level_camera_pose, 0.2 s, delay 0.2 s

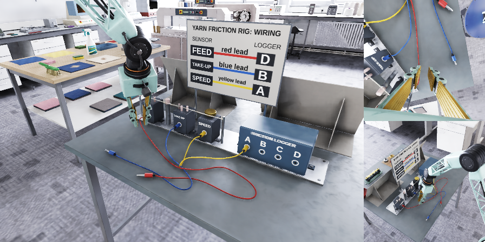R -181 459 846, -11 95 30, -93 1 -37, 28. Camera 582, -1 48 87, 100 2 0
R455615462489595530407501463028

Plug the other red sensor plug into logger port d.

R459615448481595524422500437028
